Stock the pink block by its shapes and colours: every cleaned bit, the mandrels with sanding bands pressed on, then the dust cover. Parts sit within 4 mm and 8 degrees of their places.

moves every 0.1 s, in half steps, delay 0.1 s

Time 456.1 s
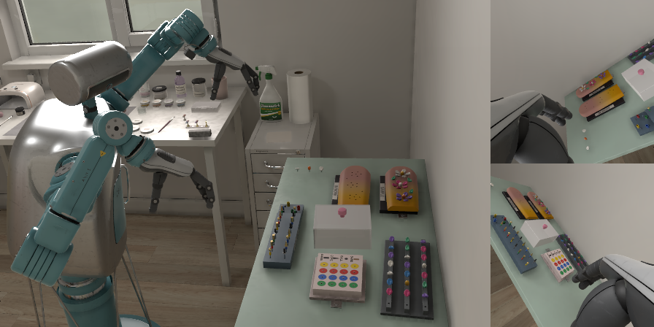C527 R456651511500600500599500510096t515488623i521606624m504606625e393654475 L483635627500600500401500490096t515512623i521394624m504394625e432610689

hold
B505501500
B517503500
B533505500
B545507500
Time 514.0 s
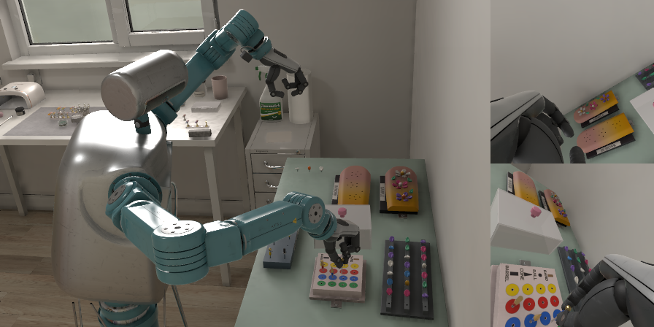C527 R541700515505600503584494555000t515536624i516553625m507544568e463643455 L519635610500600500401500489008t518469606i518437608m506457574e470615671

hold
hold
hold
R500500502
R501502506
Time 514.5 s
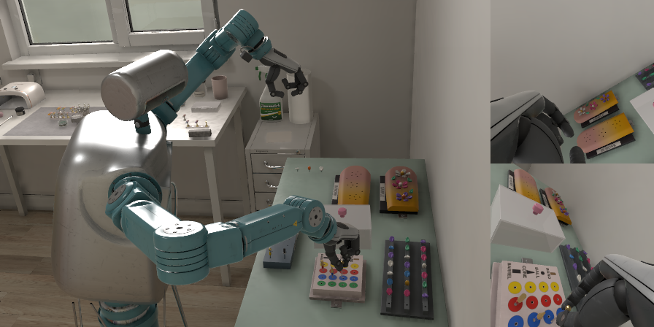C527 R541701515505600503584494555000t515536624i516553625m507544568e464643455 L519635610500600500401500489008t518469606i518437608m506457574e470615671

R501504510
R503504508
R502506504
R502506502
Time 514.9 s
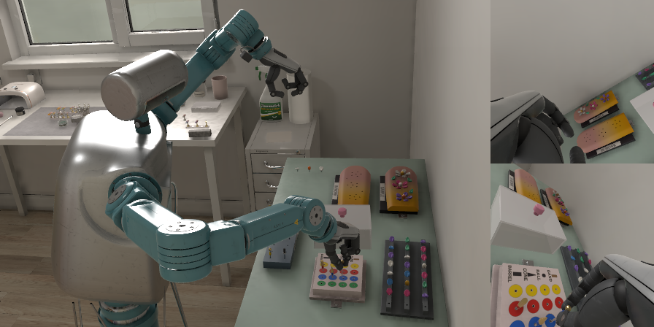C527 R541702517505600503584494555000t515536624i516553625m507544568e465642456 L519635611500600500401500489008t518469606i518437608m506457574e470615671

R502506500t501502500i500496499
R502504500
R502504500
R500504500t501504499i501496499
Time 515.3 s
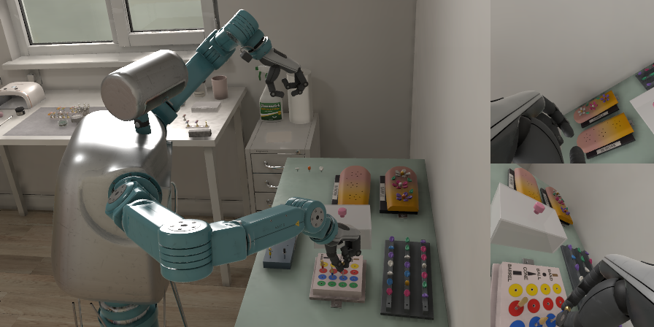C527 R542703517505600503584494555000t515535625i516552625m507544568e465642456 L519635610500600500401500489008t518469606i518437608m506457574e470615671

hold
hold
hold
R500504500
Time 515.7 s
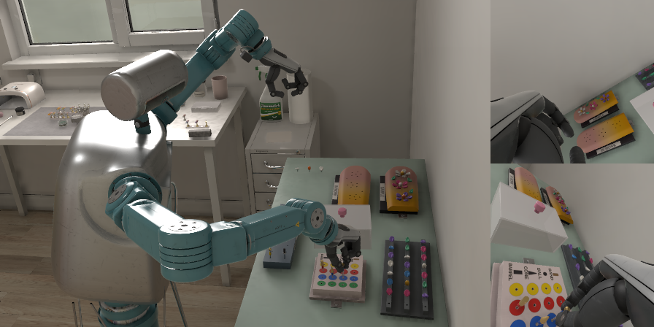C527 R542703517505600503584494555000t516536624i517552626m507544568e465643456 L519635610500600500401500489008t518469606i518437608m506457574e470615671

R500510498
R498512498
R498510498i500498499
R500508498t500501500i500499500
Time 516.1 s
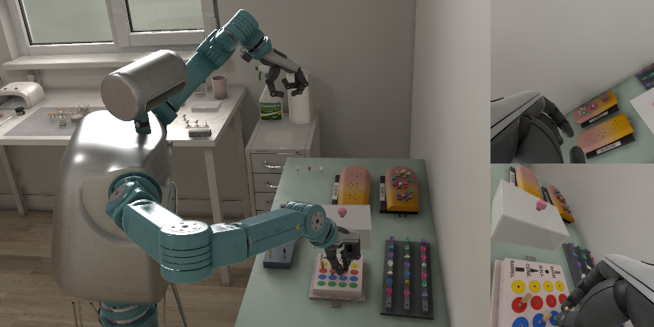C527 R542705517505600503584494555000t516536624i517552626m507544568e465643456 L519635610500600500401500489008t518469606i518437608m506457574e470615671

Rt500499500i500501500
R500502500t500498500i500501500
Rt500498500i500502500
Rt500497500i500503500
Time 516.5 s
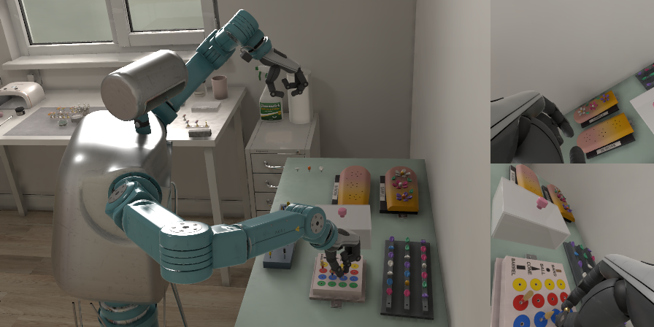C527 R542706517505600503584494555000t515534625i517554626m507544568e465643456 L519635611500600500401500489008t518469606i518437608m506457574e470615671

Rt500496500i499507500m500500501
Rt500498500m500500503
Rt500501500i499505500m500500505
R500494500t500501500m500499503
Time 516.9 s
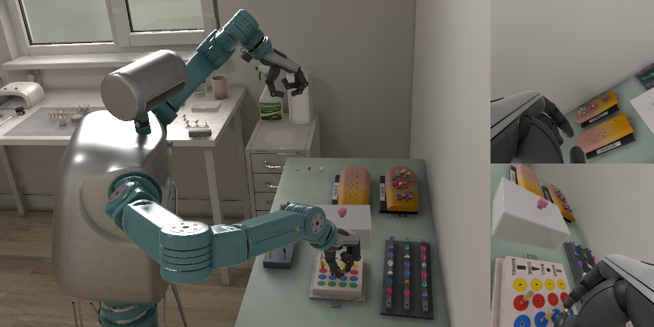C527 R541706517505600503584494555005t515531625i516559626m507544570e465643456 L519635611500600500401500489008t518469606i518437608m506457574e470615671

R500484500t500501500m499500502
R496470498m499500502
R487452493e481498490
R470452481m500500501e461514476
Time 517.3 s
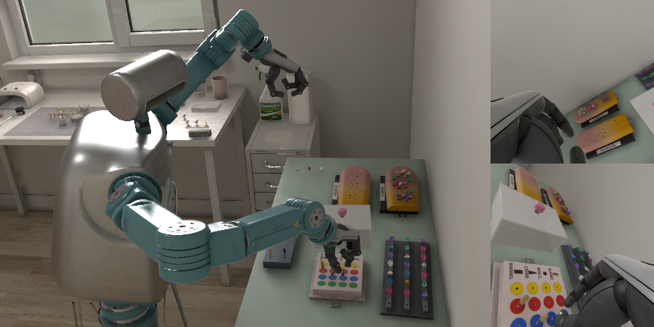C527 R541701516505600503583494555005t515532625i516561626m506543574e465643456 L519635611500600500401500489008t518469606i518437608m506457574e470615671

R442470462
R420490450
R412498447
R414500449
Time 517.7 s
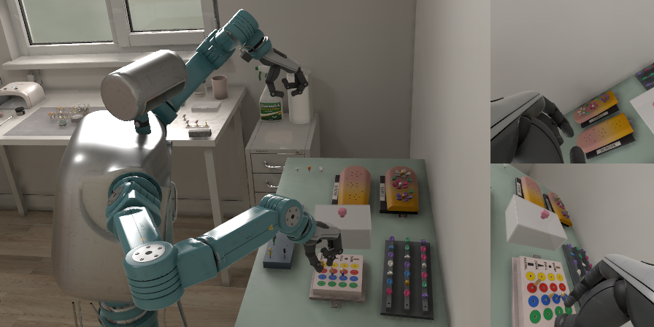C527 R528696508505600503584494555005t515532625i516561626m506543574e452649449 L519635610500600500401500489008t518469606i518437608m506457574e470615671

R420502452
R433502461
R455500473
R472500483
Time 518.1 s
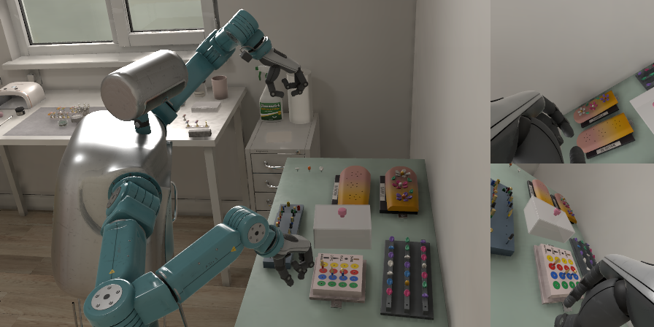C527 R511696498505600503584494555005t515532625i516561626m506543574e431668445 L519635610500600500401500489008t518469606i518437608m506457574e470615671

R485502492
R493502495
hold
hold
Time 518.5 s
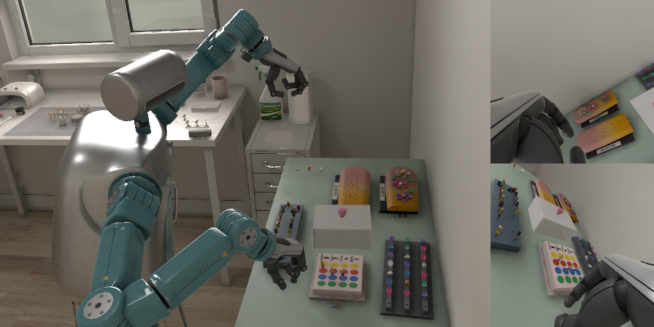C527 R509696497505600503584494555005t515532625i516561626m506543574e429670445 L519635611500600500401500489008t518469606i518437608m506457574e470615671

hold
B500503500
B499513500
B497527500
B496540500
